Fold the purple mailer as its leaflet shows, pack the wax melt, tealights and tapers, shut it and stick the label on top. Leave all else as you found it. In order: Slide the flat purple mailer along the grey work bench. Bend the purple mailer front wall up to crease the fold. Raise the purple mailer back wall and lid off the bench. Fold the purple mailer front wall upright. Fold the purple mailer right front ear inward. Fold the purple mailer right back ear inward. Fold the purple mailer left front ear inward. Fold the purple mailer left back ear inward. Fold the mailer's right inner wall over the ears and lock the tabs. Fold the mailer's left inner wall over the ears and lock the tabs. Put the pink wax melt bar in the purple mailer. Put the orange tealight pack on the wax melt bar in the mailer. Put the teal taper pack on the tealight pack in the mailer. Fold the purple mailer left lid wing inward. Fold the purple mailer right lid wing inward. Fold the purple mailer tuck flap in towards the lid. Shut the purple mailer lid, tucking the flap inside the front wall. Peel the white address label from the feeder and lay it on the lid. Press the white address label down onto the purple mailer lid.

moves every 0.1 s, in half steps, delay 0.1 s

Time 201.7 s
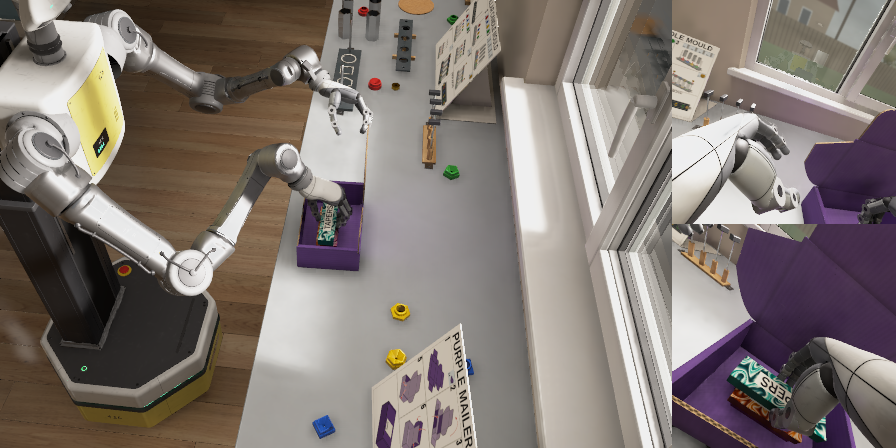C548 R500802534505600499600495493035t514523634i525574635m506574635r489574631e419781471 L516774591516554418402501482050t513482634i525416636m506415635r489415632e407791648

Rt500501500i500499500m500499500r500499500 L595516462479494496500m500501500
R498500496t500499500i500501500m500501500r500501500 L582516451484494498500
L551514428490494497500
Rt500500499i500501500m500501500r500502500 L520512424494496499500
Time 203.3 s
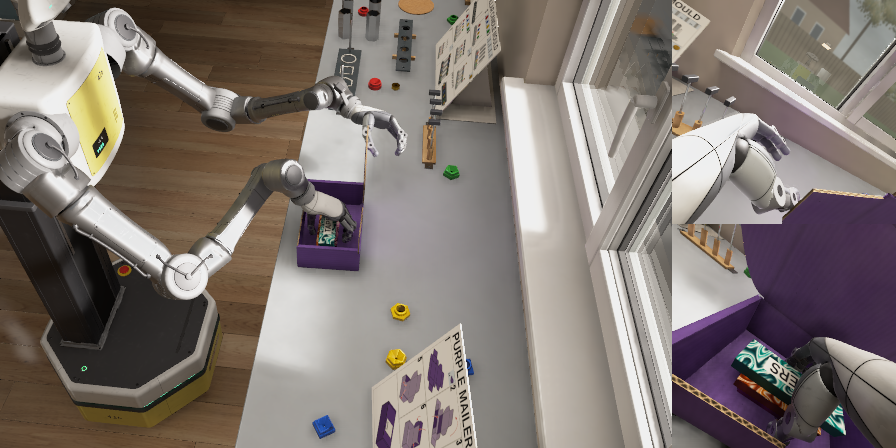C548 R500813533501600500600499493069t512507634i525593636m506592635r488593632e416783471 L538778575522537410403500477049t513482634i524416636m506416635r489416632e419790629

hold
Ri499499500
Rt501504500m500502501 L502500498
L502500496
hold
Rt501505500
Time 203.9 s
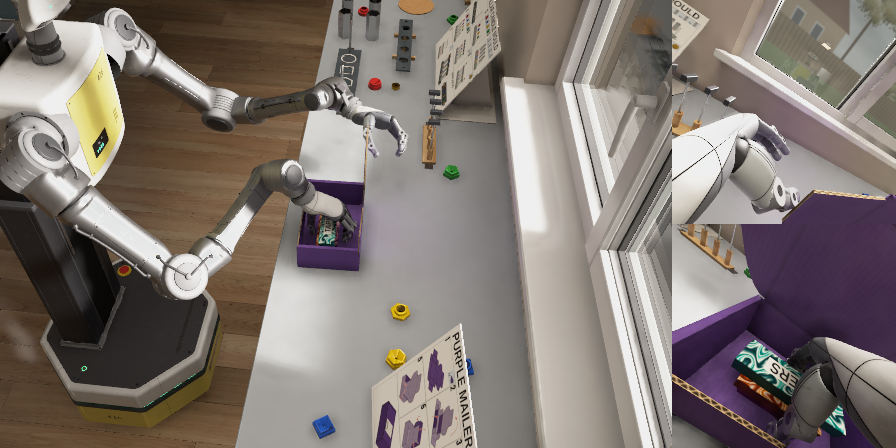C548 R500813533501600500600499493068t512508634i525593636m506592635r488593632e416783471 L538778575522537410403500477049t513482634i524416636m506416635r489416632e420790628

hold
L498498500
Rm501502501 L482498504500502500500
Rt501505500 L463500508500506500500
Ri500499499 L450504503500512500500
Rm501503501 L449504495500518498500t500501500
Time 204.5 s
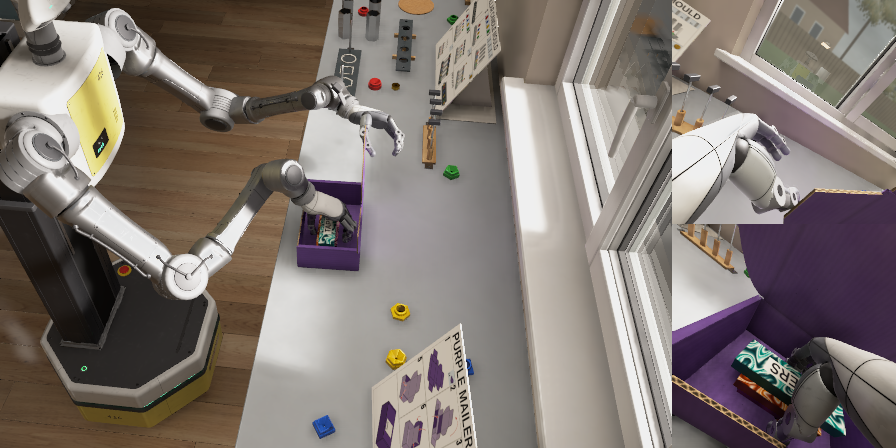C548 R500813533501600500600499493067t512509634i525593635m506592635r488593632e416783471 L533779576519537409402500479048t513481634i525416636m506416635r489416632e416792632

L450504487500522500500
Ri500501500 L454504479500524500500t500503500
Ri500501501 L461502468500520500500
L467502457500516500500t499504500
